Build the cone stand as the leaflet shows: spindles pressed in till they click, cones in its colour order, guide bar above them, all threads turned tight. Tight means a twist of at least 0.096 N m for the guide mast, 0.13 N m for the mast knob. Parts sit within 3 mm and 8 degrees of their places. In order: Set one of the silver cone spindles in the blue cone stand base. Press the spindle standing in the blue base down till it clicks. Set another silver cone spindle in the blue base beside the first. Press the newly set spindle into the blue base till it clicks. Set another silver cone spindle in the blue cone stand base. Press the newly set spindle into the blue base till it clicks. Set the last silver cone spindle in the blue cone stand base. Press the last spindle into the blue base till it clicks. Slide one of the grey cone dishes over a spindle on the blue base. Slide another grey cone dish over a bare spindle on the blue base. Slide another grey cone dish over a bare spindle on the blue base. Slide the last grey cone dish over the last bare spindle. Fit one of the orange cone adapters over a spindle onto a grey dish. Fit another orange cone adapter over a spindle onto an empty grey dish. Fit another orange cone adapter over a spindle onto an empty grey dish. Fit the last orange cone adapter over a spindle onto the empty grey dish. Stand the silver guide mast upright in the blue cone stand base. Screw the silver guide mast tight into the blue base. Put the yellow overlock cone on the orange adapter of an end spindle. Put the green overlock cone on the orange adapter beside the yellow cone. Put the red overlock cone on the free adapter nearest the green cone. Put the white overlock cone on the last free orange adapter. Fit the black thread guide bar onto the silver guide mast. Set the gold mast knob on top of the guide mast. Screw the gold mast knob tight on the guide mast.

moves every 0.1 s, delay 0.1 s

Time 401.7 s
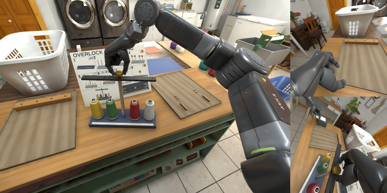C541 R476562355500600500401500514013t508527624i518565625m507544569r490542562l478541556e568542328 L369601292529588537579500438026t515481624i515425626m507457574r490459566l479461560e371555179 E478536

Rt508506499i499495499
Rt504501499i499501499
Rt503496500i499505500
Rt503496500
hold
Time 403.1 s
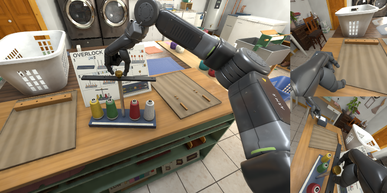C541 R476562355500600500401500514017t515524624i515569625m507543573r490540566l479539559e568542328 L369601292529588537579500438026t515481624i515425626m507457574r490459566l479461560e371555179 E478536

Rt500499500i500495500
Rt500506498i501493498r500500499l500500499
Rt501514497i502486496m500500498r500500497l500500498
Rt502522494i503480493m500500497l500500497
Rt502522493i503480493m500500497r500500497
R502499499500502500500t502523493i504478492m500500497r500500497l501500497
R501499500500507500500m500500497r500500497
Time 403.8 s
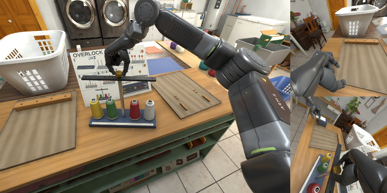C541 R476562355500600500401500514012t515527624i515565625m507543571r490540563l479539557e568542328 L369601292529588537579500438026t515481624i515425626m507457574r490459566l479461560e371555179 E478536

R501499500500512500500i504477492m500500497r500500497l501501498
R502499500500514500500t503524492m500500497r500500497l500500498
R502499500500515500500m500500497l500500498
R502499500500515500500m500500497r500501498l500500498
R502499500501515500500t506524492e505491497
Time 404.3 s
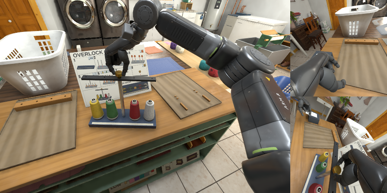C541 R476562355500600500406500533012t513528624i517565625m507543566r490540559l479540553e569540327 L369601292529588537579500438026t515481624i515425626m507457574r490459566l479461560e371555179 E478536

R502499500501515500500t508524492m500501498r500501499l500501499
R502499500500513500500
Rt510524492i501477491m500501499r499501499l500501499
hold
hold
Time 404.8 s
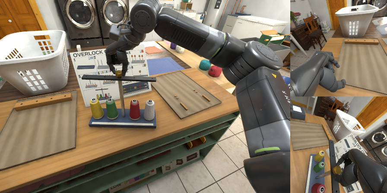C541 R476562355500600500415500553012t511528624i516565625m507544563r490541557l479541551e570537326 L369601292529588537579500438026t515481624i515425626m507457574r490459566l479461560e371555179 E478536

Rt511524492i503478492r500501499l500501500
hold
hold
Rt507515496i502486496
Rt501503500i500498500
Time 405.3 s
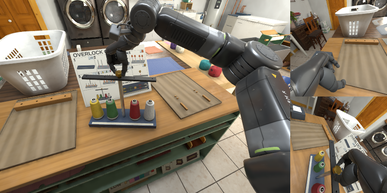C541 R476562355500600500415500553013t512527624i516565625m507544563r490542556l478542551e570537326 L369601292529588537579500438026t515481624i515425626m507457574r490459566l479461560e371555179 E478536

Rt499499500i499501500
Rt499499500i499501500
Rt500498499i500501499
Rt500497500i500501500
Rt501493500i500507500m500499503r500499502l500499501
Rt502495501i500508500m500500506r500499504l501498505
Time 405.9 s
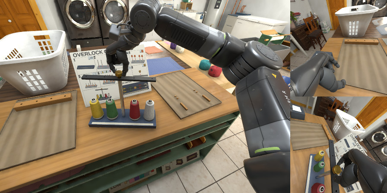C541 R476562355500600500415500553018t512524624i515569625m507544563r490542556l478542551e570537326 L369601292529588537579500438026t515481624i515425626m507457574r490459566l479461560e371555179 E478536

Rt502497500i500504500m500500506l500499503
Rt502499500m499500506r500499506l501499505
Rm499499505l500499504
Rt501500500m500500504r500500504
Rm500500502r500500502l500500502
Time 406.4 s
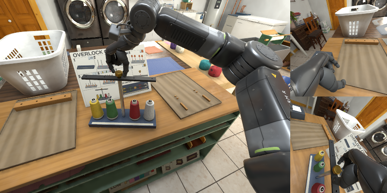C541 R476562355500600500415500553025t514519624i515574626m506543573r490540564l478539558e570537326 L369601292529588537579500438026t515481624i515425626m507457574r490459566l479461560e371555179 E478536

Rr500500502
hold
hold
hold
R503499499
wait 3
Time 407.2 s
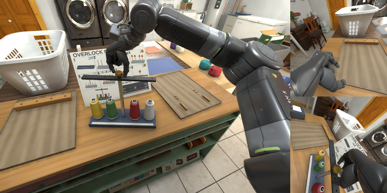C541 R476562355500600500415500553025t515519624i515574626m506543574r490540566l478539559e570537326 L369601292529588537579500438026t515481624i515425626m507457574r490459566l479461560e371555179 E478536

R505487501t501498500i500502500
R511475503
R524470507t500498500
R537475512
R545480515
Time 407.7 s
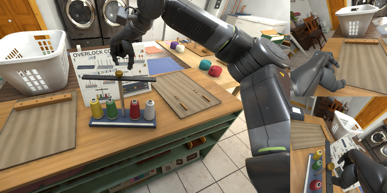C541 R485552358500600500415500553028t515517624i515576626m506543574r490540566l478539559e575535324 L369601292529588537579500438026t515481624i515425626m507457574r490459566l479461560e371555179 E478536

R548486516e528500490
R548491516e528501489
R548494516
R549497517
R549497517
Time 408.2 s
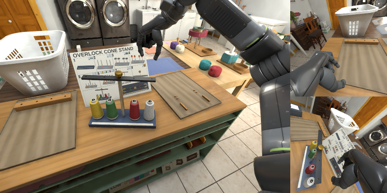C541 R510548367500600500415500553028t515517624i515576626m506543574r490540566l478539559e588537319 L369601292529588537579500438026t515481624i515425626m507457574r490459566l479461560e371555179 E478536

R549499517
R549500517
R548502516e518505489
R548504516e517504489
R548505517e513504492
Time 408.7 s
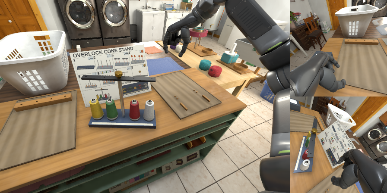C541 R534549376500600500415500553028t515517624i515576626m506543574r490540566l478539559e598540314 L369601292529588537579500438026t515481624i515425626m507457574r490459566l479461560e370555179 E478536

R548506517e511505492
R546507516
R544509515
R537512512
R528513509
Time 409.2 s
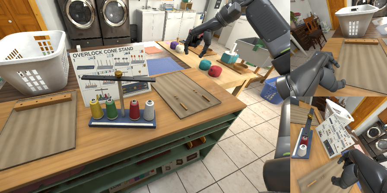C541 R557554384500600500415500553028t515517624i515576626m506543574r490540566l478539559e602543311 L369601292529588537579500438026t515481624i515425626m507457574r490459566l479461560e370555179 E478536

R515509505
hold
hold
hold
hold
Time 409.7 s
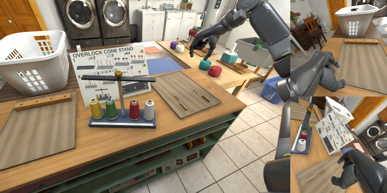C541 R561556386500600500415500553028t515517624i515576626m506543574r490540566l478539559e603544311 L369601292529588537579500438026t515481624i515425626m507457574r490459566l479461560e370555179 E478536

hold
R499499500
hold
R499499499
hold
hold
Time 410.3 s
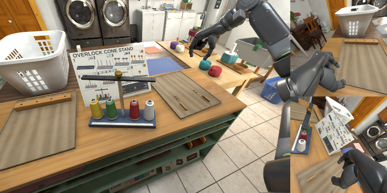C541 R561556386500600500415500553028t515517624i515576626m506543574r490540566l478539559e603544311 L369601292529588537579500438026t515481624i515425626m507457574r490459566l479461560e370555179 E478536

hold
hold
hold
hold
hold
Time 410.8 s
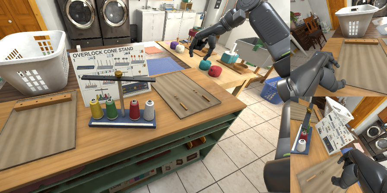C541 R561556386500600500415500553028t515517624i515576626m506543574r490540566l478539559e603544311 L369601292529588537579500438026t515481624i515425626m507457574r490459566l479461560e370555179 E478536

hold
hold
hold
hold
hold
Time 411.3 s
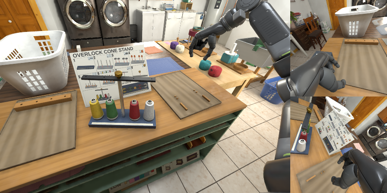C541 R561556386500600500415500553028t515517624i515576626m506543574r490540566l478539559e603544311 L369601292529588537579500438026t515481624i515425626m507457574r490459566l479461560e370555179 E478536

done
